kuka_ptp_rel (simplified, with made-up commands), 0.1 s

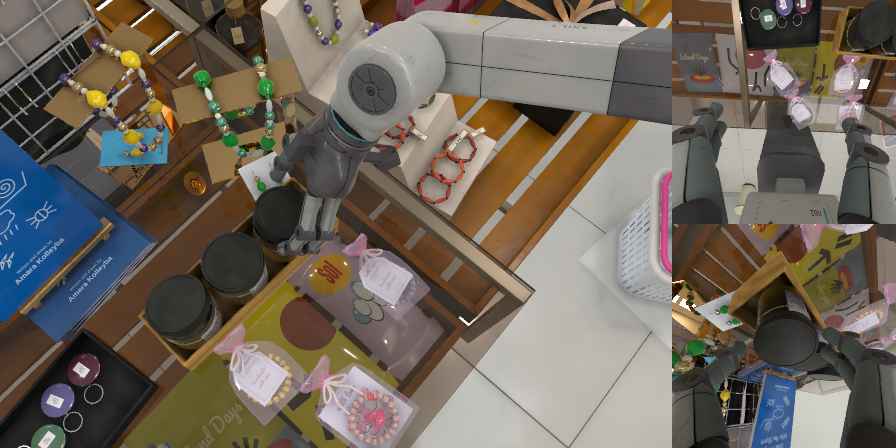R joints -42 128 29 89 -35 51 39, 609 -280 92, 20 44 -87, -82 56 10, 84, tips 0 -51 145, 12 50 147, -12 50 147. L joints 124 27 -98 85 -65 97 -32, 488 53 241, 0 0 -100, 0 -100 0, 126, tips 0 75 145, 12 -74 147, -12 -74 147. Torso joints 282. Camera 396 -119 742, 23 -27 -94, -74 -67 1

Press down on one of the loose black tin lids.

R: PTP_REL {A1 -0.17, A2 0.02, A3 0.00, A4 -0.04, A5 0.04, A6 -0.12, A7 -0.10}
R: GRIP(84.5)
